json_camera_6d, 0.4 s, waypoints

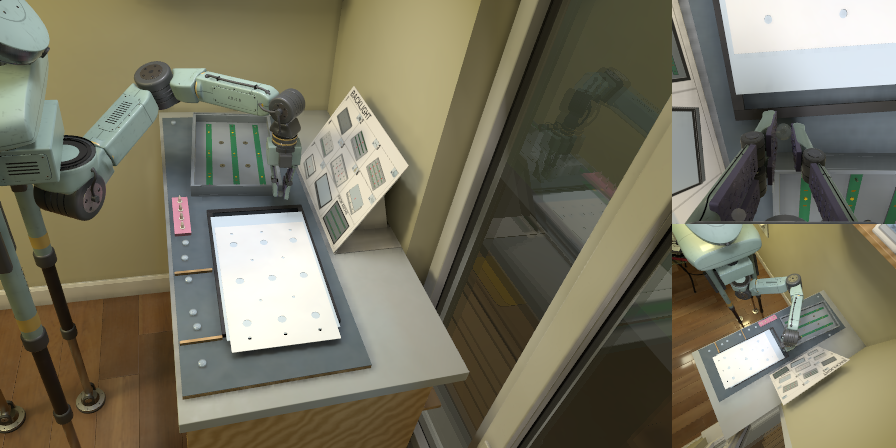R -149 -93 1411, -13 77 62, -97 2 -23, 14. Base. Camera 913, 13 -77 -63
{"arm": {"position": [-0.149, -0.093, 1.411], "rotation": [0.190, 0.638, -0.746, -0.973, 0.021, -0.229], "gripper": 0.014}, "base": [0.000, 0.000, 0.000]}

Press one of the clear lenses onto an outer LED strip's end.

{"arm": {"position": [-0.191, -0.158, 1.476], "rotation": [0.180, 0.644, -0.743, -0.974, 0.011, -0.227], "gripper": 0.007}, "base": [-0.001, 0.000, 0.000]}
